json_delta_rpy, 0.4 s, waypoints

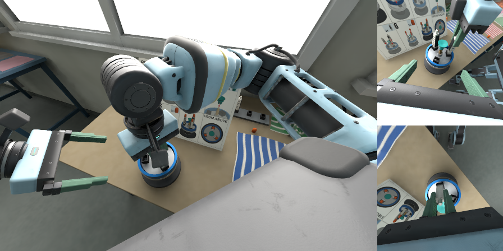R 366 -28 968, -4 -1 -100, -25 97 0, 17. L 411 107 989, -1 -78 -62, -100 2 0, 108. Base. Head -25 50. Camera 193 -32 1280, 58 -27 -77, -42 -91 0

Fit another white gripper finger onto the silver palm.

{"right": {"position": {"x": 0.0, "y": 0.1, "z": -3.4}, "grip": 0.10}, "left": {"position": {"x": 0.0, "y": 0.3, "z": -0.1}}, "head": {"pan": 0.1, "tilt": 0.1}}
